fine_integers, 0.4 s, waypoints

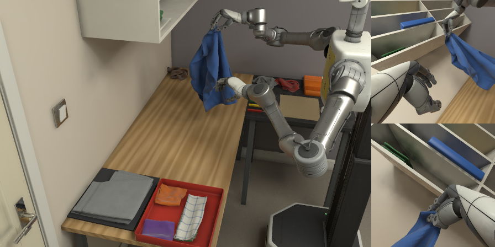R 681 -186 603, 71 7 -70, 69 6 72, 0, tips 17 41 134, 26 55 136, 2 53 135, -11 44 128. L 558 166 423, 52 -37 -77, -63 44 -64, 43, tips 14 -21 134, 25 -80 135, 6 -80 135, -11 -81 132. Base. Camera 378 1663 1195, 20 -83 -53, -97 -24 0
68139,-18601,60263,16801,18441,7843,0,1697,4116,13441,2629,5543,13615,213,5296,13465,-1086,4444,12755,55825,16621,42264,-12352,23900,-8724,4308,1375,-2111,13394,2469,-8044,13544,642,-8034,13507,-1146,-8089,13159,0,0,0

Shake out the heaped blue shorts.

67903,-17629,60263,15274,20028,8678,0,2314,8457,10925,1797,2786,12129,499,4208,12803,-1057,4652,12875,55786,16602,42272,-12354,23947,-8643,4263,1403,-2098,13397,2465,-8062,13541,640,-8038,13503,-1143,-8093,13156,9,-54,-1
